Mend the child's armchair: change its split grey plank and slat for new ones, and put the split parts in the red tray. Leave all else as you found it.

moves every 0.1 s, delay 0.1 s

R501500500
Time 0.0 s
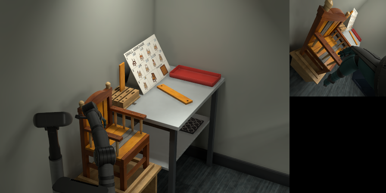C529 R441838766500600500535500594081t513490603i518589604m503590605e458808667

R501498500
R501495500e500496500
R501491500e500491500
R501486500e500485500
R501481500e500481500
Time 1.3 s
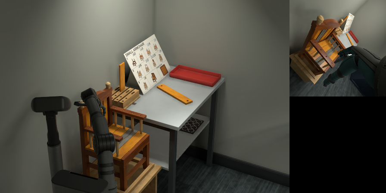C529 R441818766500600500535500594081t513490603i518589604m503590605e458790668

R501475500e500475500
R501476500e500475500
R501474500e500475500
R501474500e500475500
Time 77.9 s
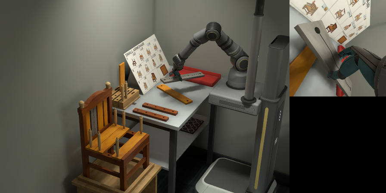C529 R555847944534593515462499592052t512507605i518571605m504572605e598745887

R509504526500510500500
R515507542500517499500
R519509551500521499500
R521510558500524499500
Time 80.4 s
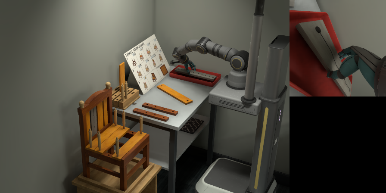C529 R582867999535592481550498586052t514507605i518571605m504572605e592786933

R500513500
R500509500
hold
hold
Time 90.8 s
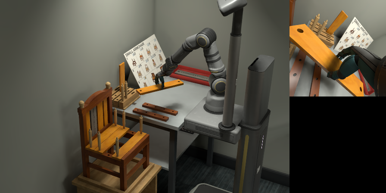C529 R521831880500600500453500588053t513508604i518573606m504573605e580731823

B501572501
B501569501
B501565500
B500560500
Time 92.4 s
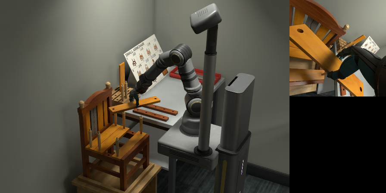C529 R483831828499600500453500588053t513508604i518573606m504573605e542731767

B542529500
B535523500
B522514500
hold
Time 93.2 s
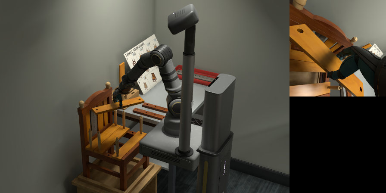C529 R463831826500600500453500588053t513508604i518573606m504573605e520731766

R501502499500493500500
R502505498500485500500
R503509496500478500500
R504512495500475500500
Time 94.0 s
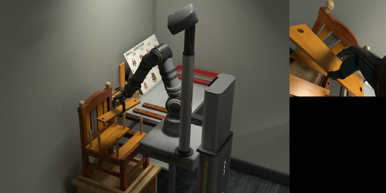C529 R465839823501600500420500561053t513508604i517573606m504573605e520731771

R502541497500487498500
R501548499501494497500
R500552499501499496500
R500552500501500496500
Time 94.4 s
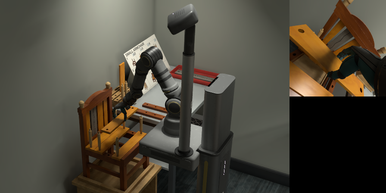C529 R466854822504600500412503548053t513508605i516573605m503573605e509738776

R501551500501500496500
R501549500501500496500
R500542500e468538500
R500534500
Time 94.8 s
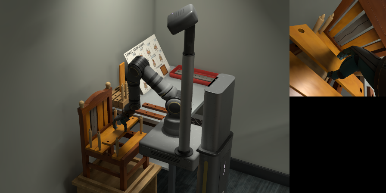C529 R466872822509600501412507548053t513508605i516573605m503573605e493751778

R500527501
R501524501
R500516500
hold
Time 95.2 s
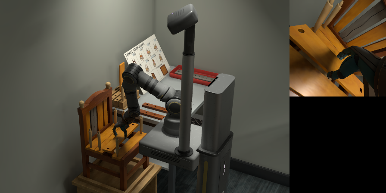C529 R466883822509600501413508548053t513508605i516573605m503573605e486762779

Rt500523497i501485499m501492500
hold
hold
R501502501
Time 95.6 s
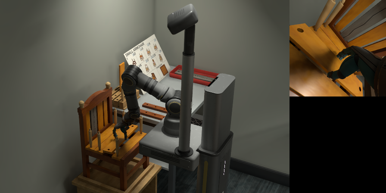C529 R466884822509600502413507548053t513508605i518573606m504573606e485764779

R502505501
R502507501
R500505501
R498504502
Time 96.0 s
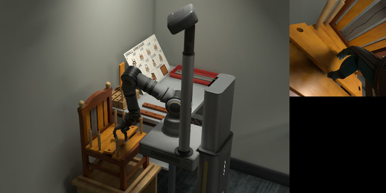C529 R466886822509600502413507548053t512508605i518573606m504573606e484765779

R498503502501500501500
R499504501501499503500
R500504501501499505500
R501504500500499505500
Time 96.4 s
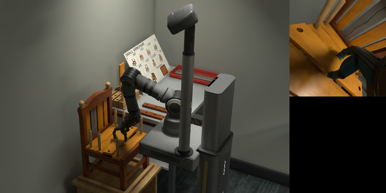C529 R465887822507600502412505547053t512508605i518573606m504573606e483767779

R501503501499499505500
R501503500
hold
hold
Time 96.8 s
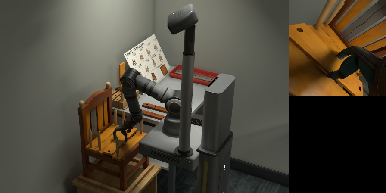C529 R465888822502600502411501547053t512508605i518572606m504573606e483769781

R501499500t502523497
R501495500
R500493500500500499500
R500492500500501498500
R500493499500501496500
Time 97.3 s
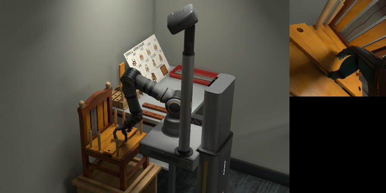C529 R466887822502600502412501547053t513508605i518572606m504573606e484768781

R500495499500502495500
R500496499501502494500
R500497500501502495500
R500498500501501496500
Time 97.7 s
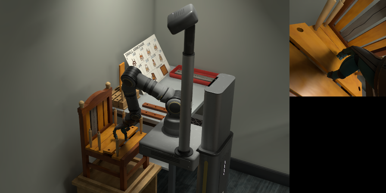C529 R466885822508600502413506548053t513508605i518572606m504573606e484765779

hold
hold
hold
R500501500501500500500
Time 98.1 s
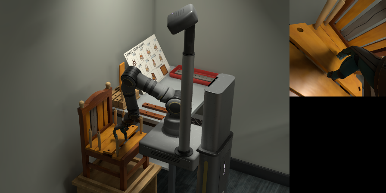C529 R466885822511599503413508549053t513508605i518572606m504573606e484765778

R500502500502500500500t503523496
R499503501
R499503502
R498503502501500501500
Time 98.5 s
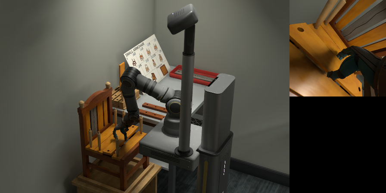C529 R466886822511599505413507549053t514508605i518573606m504573606e483766777

R499504502501499502500
R499504501501499504500
R501504501500500505500
R502504500500500505500
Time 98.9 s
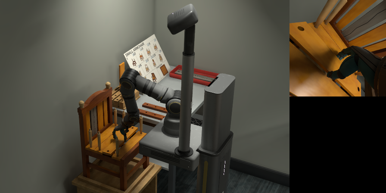C529 R465887822509599506413505549053t514508604i518573606m504573606e482768777

R502504500499500505500
hold
hold
hold
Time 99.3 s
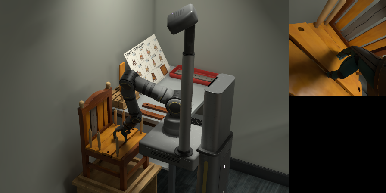C529 R465889822503600505413500549053t514508604i518573606m504573606e482770778

hold
R500500501500499500500
Rt500523497
hold
R500499500
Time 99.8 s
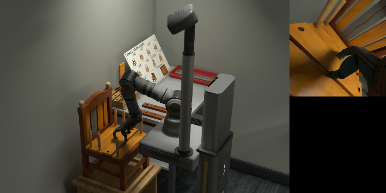C529 R465889822503600505412500548053t514508605i518572606m504573606e482771779

Re499501497
hold
hold
hold
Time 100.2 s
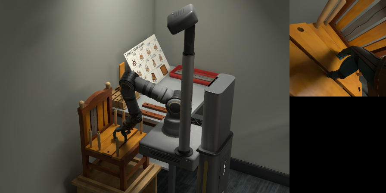C529 R465889822503600505412500548053t513508605i518572606m504573606e482771778

hold
Rt501519498i499488499m500493499
Rt500507500i500496500m500497500
R500498500t500499500i500501500m500501500
Rt500499500
R500497500t500499500i500502500m500502500
R500496501t500498500i500502500m500503500
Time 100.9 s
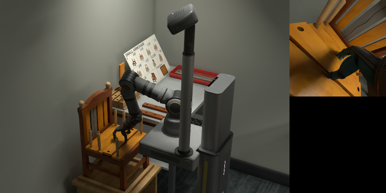C529 R465889822503600505412500548056t513505605i518574606m504574606e482771778

R500487501t500492500i500508500m500508500
R500477501t500491500i500508500
R500469500i500505500m499505499
R500469500t500497500
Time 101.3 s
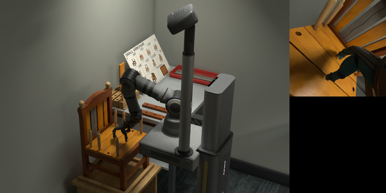C529 R465885823503600505412500548069t513499605i518580606m504580606e483767778

R500479500
hold
R500498500
hold
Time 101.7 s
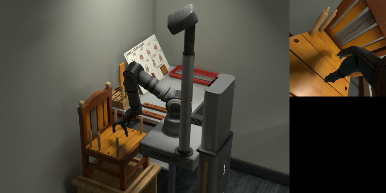C529 R465877822503600505412500548073t513496605i518582606m503582605e487759777

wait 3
Ri499501500m500495500
Rt500498499i498504499m500477494
Rt500495499i496506499m501459476
Rt500494498i496506498m502462462
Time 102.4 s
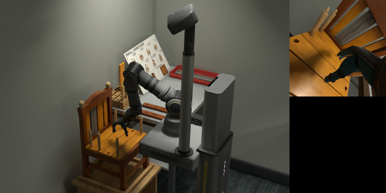C529 R465876822503600505412500548071t513496605i517583606m503575605e487759777

Rt500495499m502477467
hold
hold
Rm500500495
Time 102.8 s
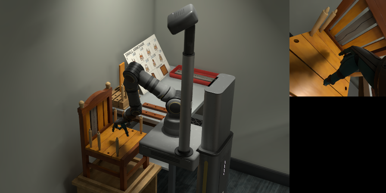C529 R465876822503600505412500548060t513490603i513589604m505537567e487759777

hold
hold
hold
hold
hold
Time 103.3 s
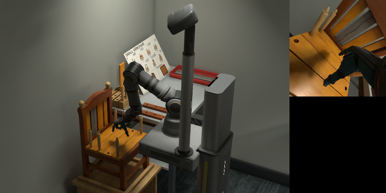C529 R465876822503600505412500548061t513490603i513589604m505537562e487759777

hold
R500488508499506500500t500507501i500492502
R500475517499513500500t500513501i500486502
R499459528499520500500t500515501i500483501
R500450536500524500500t500513500i500487500
R499443543500525501500t500512500i500489500
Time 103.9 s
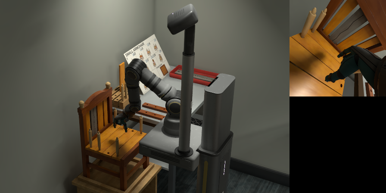C529 R465869827503600504419501558044t513501605i513576606m505537562e492753777

R500440547500525501500t500505500i500497500
R500441551499524501500t500511499i500490499m500500498
R501442554499522500500t500504500i500497500m500499500
R501445558500519500500m500500501
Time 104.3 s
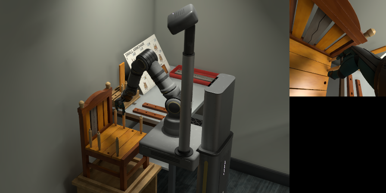C529 R465849843503600502440500580028t513511604i513567605m505537562e505741780

R501447561500515501500t500504500i500495500m500500501
R501454564500510501500t499500500i499500500
R502462568499505501500
R502477569499499501500t500498500i500503500
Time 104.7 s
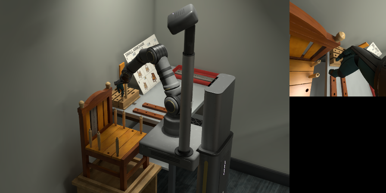C529 R465830864503600501458500591020t513516604i513561605m505537562e517739789

R503490567499495502500t500499500
R503503556500492502500
R503509543500493502500
R501509525501495502500
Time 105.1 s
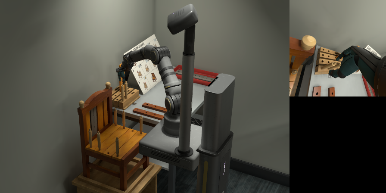C529 R466824887501600499455502589024t513514604i513564605m505537562e521748805

hold
R500502502
hold
hold
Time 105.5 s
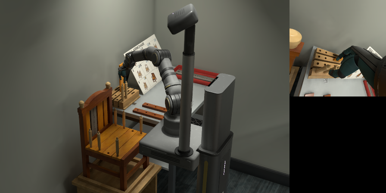C529 R466827893500600500451500587024t513514604i513564605m505537562e522754810

hold
hold
R499500499
R498500499
hold
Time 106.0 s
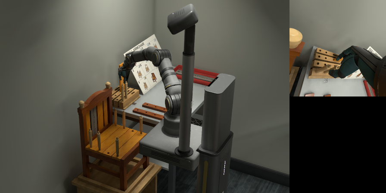C529 R466827893500600500451500587024t513514604i513564605m505537562e522753810

hold
hold
R500506500500499499500
R500513500t500506500i500495500
R500519500t500501500i500499500
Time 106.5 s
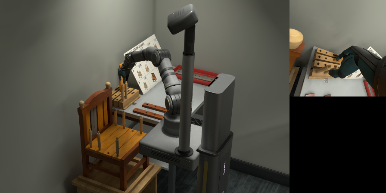C529 R466827893500600500451500587024t513514604i513564605m505537562e522754810

R500519500
R500518500
R500517500
R500511500
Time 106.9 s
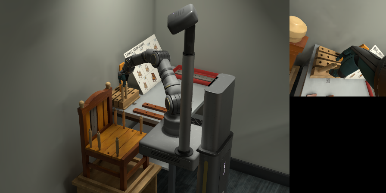C529 R466834893501600500450500587021t513516604i513563605m505537562e521756812

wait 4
R500500500
hold
R501500500
hold
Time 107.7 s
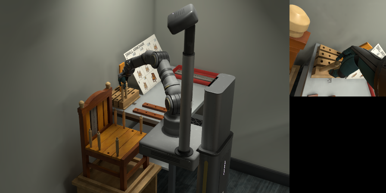C529 R466837893501600500450500587022t512516604i513563605m505537562e520757812

hold
hold
R499500500501500501500t500502500i500498500
R499501500t500504500i500496500
R499501500t500504500i500496500
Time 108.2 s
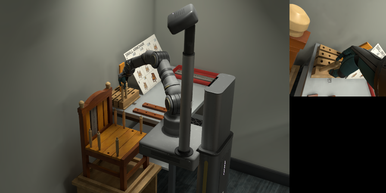C529 R466837893500600500450500587021t513516604i513562605m505537562e520757812

Rt500504500i500496500
Rt500504500i500496500
Rt500504500i500496500
Rt500504500i500496500
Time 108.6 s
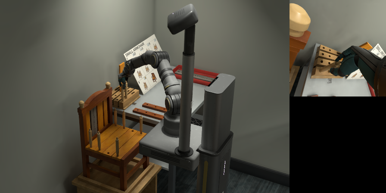C529 R465837893500600501450499587014t513521604i513558605m505537562e520757812

Rt500504500i500495500
Rt500504500i500495500
Rt500504500i500495500
Rt500504500i500495500
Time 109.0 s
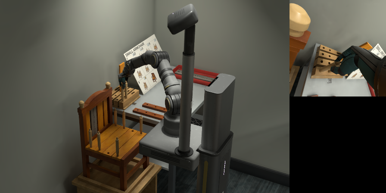C529 R465837893500600501450499587007t513525605i513553606m505537562e520757812

Rt500503499i500496499
Rt500508497i501492497m500500498
R500499500t501512496i502488495m500500497
R500496500i502489496
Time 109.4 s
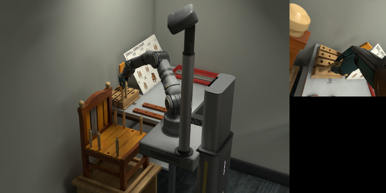C529 R465837893500600501450499587006t513526604i513551605m505537561e520757812

R500491500t501513496i502489496m500500497
R500484500
R500479500m500500497
R500475500
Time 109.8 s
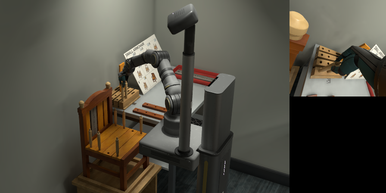C529 R465834893500600501450499587005t512526604i513550605m505537558e521756812

R500475500
R500475500m500500498
R500477500
R500485500
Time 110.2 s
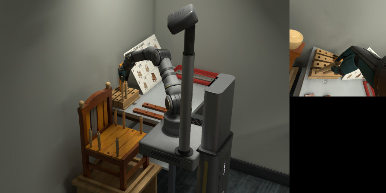C529 R466825893500600501450499587005t512526604i513551605m505537556e522753810

R499492500t502512496m500500498
hold
hold
R500500500t502512497m500501499
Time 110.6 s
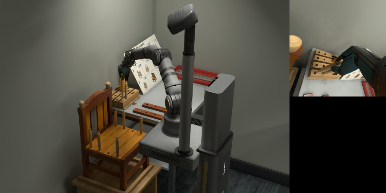C529 R465822893500600501450499587005t513527604i513551605m505537554e522752809

R500499498
R500496487499499500500
R498493474499497500500
R495492456500495500500
